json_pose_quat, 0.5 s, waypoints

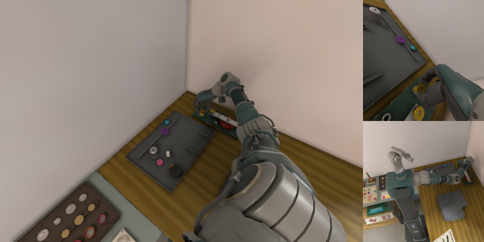R 473 -597 57, 1 -1 -100, 88 48 1, 20, tips 15 29 124, 24 63 125, 6 65 124, -10 40 64, -21 39 57. Base. Head -46 48. Camera 108 -63 683, 47 -48 -75, -72 -70 0
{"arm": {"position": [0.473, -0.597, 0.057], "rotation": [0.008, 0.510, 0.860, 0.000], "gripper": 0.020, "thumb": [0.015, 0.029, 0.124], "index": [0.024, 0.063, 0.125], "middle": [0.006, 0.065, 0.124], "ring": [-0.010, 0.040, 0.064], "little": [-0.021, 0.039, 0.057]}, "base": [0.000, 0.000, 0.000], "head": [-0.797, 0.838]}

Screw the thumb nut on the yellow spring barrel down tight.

{"arm": {"position": [0.474, -0.596, 0.057], "rotation": [0.005, 0.841, 0.541, 0.000], "gripper": 0.005, "thumb": [0.016, 0.040, 0.121], "index": [0.023, 0.056, 0.123], "middle": [0.006, 0.059, 0.123], "ring": [-0.009, 0.040, 0.059], "little": [-0.021, 0.040, 0.054]}}
